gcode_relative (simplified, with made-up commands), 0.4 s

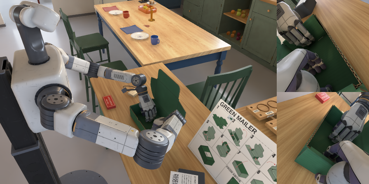R 512 -144 810, 0 1 -100, -8 100 1, 26, tips 15 32 125, 21 73 126, 4 73 126, -12 72 122, -28 66 110. L 505 25 797, 1 -1 -100, -7 100 -1, 39, tips 15 -22 123, 21 -76 125, 4 -76 125, -12 -77 121, -28 -79 110. Base. Camera 123 -854 1700, 29 74 -60, 93 -38 -2

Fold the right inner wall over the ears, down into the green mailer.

T1 G91 G1 X0.0 Y0.0 Z0.0 A0.0 B0.0 C0.0 S6.6
T1 M100 (thumb) 3.3 26.4 -11.7
T1 M100 (index) -0.8 -14.9 -4.0
T1 M100 (middle) 0.0 -7.0 -2.3
T1 M100 (ring) -0.2 -2.4 -1.5
T1 M100 (little) 0.0 1.9 0.2
T2 G91 G1 X0.0 Y0.0 Z0.0 A0.0 B0.0 C0.0 S43.5
